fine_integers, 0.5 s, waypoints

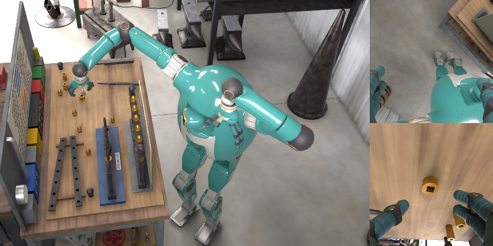R 247 -679 920, -18 -34 -92, 89 -46 0, 64, tips 0 -41 145, 12 40 146, -12 40 147. L 276 208 1276, 0 0 -100, 0 -100 0, 126, tips 0 75 145, 12 -74 147, -12 -74 147. Base. Camera 1212 689 2446, -55 -39 -73, -63 78 6
24713,-67927,92045,24722,15022,-4982,6350,0,-4095,14531,1151,3964,14633,-1151,3967,14650,27566,20773,127567,31407,-6,-8,12610,0,7513,14545,1152,-7403,14656,-1152,-7404,14655,0,0,0

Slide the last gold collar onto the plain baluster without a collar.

24639,-67852,88227,24657,15108,-4984,2213,0,-1867,14545,1151,1792,14646,-1152,1783,14665,27590,20768,127545,31410,-5,-18,12610,0,7513,14545,1152,-7403,14656,-1151,-7404,14655,-13,-17,1
